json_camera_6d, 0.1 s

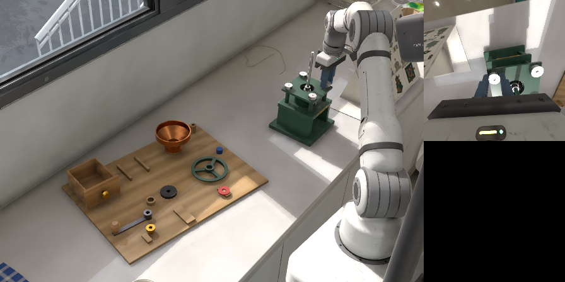R 384 -197 1903, -3 77 64, -69 45 -57, 25. Base. Camera 1233, 2 -77 -64
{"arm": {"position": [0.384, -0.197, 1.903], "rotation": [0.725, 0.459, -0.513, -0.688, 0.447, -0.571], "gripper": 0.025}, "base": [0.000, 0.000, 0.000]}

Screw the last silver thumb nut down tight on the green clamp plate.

{"arm": {"position": [0.385, -0.195, 1.901], "rotation": [0.300, 0.609, -0.735, -0.953, 0.163, -0.254], "gripper": 0.000}, "base": [0.000, 0.000, 0.000]}
